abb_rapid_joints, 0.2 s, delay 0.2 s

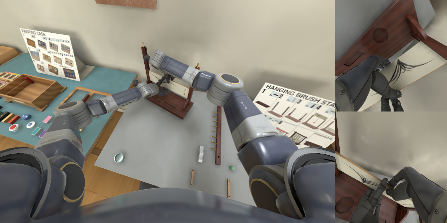R joints -7 79 -81 42 39 -84 85, 666 -13 169, -1 -1 -100, 82 -57 0, 2, tips 15 37 125, 24 53 126, 7 54 125, -10 40 60, -21 40 54. L joints 26 64 -96 69 42 -25 -150, 682 16 135, 82 -57 1, -1 0 100, 85, tips 15 2 124, 20 -98 125, 3 -97 125, -13 -98 122, -28 -93 108. Torso joints 568. Base. Head 0 57. Camera 105 1 675, 54 0 -84, 0 -100 0
T_ROB_R: MoveAbsJ [-6.7,79.0,-81.4,41.6,39.4,-83.6,85.1], vmax, fine, tool0;
T_ROB_R: g_MoveTo 1.8;
T_ROB_R: Set_thumb [15.3,36.9,124.7];
T_ROB_R: Set_index [23.9,53.1,126.4];
T_ROB_R: Set_middle [6.6,54.3,124.9];
T_ROB_R: Set_ring [-9.8,40.0,59.7];
T_ROB_R: Set_little [-21.3,39.5,54.2];
T_ROB_L: MoveAbsJ [26.3,63.5,-96.1,69.0,41.9,-24.7,-150.2], vmax, fine, tool0;
T_ROB_L: g_MoveTo 84.7;
T_ROB_L: Set_thumb [14.8,2.4,124.1];
T_ROB_L: Set_index [20.5,-97.5,124.9];
T_ROB_L: Set_middle [3.3,-97.2,125.4];
T_ROB_L: Set_ring [-12.9,-98.3,121.7];
T_ROB_L: Set_little [-28.0,-93.1,107.9];
Set_torso [567.5];
Set_base [0.0,0.0,0.0];
Set_head [0.0,57.3];

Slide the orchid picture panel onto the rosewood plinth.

T_ROB_R: MoveAbsJ [-6.7,79.0,-81.4,41.7,39.5,-83.7,85.1], vmax, fine, tool0;
T_ROB_R: g_MoveTo 0.4;
T_ROB_R: Set_thumb [16.5,47.6,121.2];
T_ROB_R: Set_index [23.1,50.0,124.4];
T_ROB_R: Set_middle [6.4,52.1,123.9];
T_ROB_R: Set_ring [-9.8,41.0,57.2];
T_ROB_R: Set_little [-21.6,41.3,50.7];
T_ROB_L: MoveAbsJ [26.2,63.7,-96.1,68.8,42.1,-24.8,-150.3], vmax, fine, tool0;
T_ROB_L: Set_thumb [14.8,3.5,124.1];
T_ROB_L: Set_index [20.5,-98.5,124.9];
T_ROB_L: Set_middle [3.5,-98.2,125.4];
T_ROB_L: Set_ring [-12.7,-99.2,121.7];
T_ROB_L: Set_little [-28.0,-93.8,107.7];
Set_base [-0.2,0.0,0.0];
Set_head [0.0,57.2];
